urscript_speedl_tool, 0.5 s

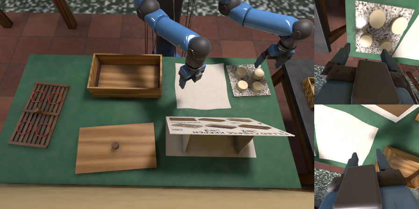R 145 693 407, 0 100 0, -86 0 -51, 56. L 557 729 530, 0 100 0, -100 0 2, 94. Base. Camera 847, 1 92 39, 100 -1 0

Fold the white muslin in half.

speedl(in_tool([-0.001, 0.001, 0.033, 0.00, 0.00, 0.00]), a=5) # right
rq_move(103) # right
speedl(in_tool([0.000, 0.000, 0.034, 0.00, 0.00, 0.00]), a=5) # left
rq_move(0) # left
set_base([0.000, -0.001, -0.001])
